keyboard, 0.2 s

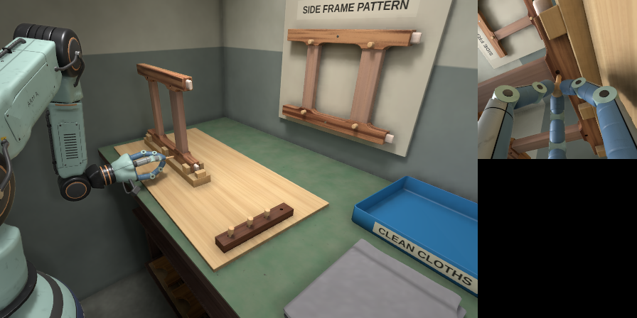R -256 392 786, 80 0 60, -47 61 63, 8, tips 0 -13 145, 11 6 145, -10 6 145. Base. Camera 467, 0 45 89, 100 1 0

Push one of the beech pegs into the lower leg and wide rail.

> d6 r1 w3 x8
